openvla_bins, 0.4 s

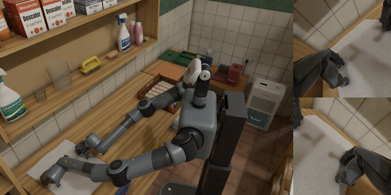R -391 359 1366, 0 78 62, -83 -35 44, 42, tips 17 18 123, 26 76 125, 6 76 124, -13 41 67. L -511 473 1222, 1 78 62, 83 34 -44, 42, tips 17 -17 124, 26 -75 125, 6 -76 125, -15 -76 121. Base. Camera 1969, 0 -78 -62

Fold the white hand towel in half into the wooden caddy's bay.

127 130 129 128 128 128 86 128 132 128 128 124 128 128 125 128 128 128 128 128 130 129 128 128 128 80 128 122 128 128 132 128 128 132 128 128 132 128 128 128 128
